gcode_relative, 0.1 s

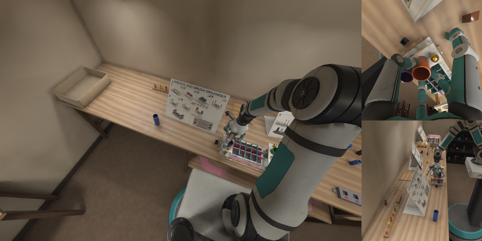R 487 49 931, -2 1 -100, -1 -100 -1, 34, tips 0 -26 146, 89 -29 145, 14 20 146, -14 20 147, -99 -32 140. Base. Camera 8 213 1676, 52 20 -83, 36 -93 0

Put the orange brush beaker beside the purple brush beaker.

G91 G1 X0.3 Y0.1 Z-6.8 A0.0 B0.0 C0.0 S19.3
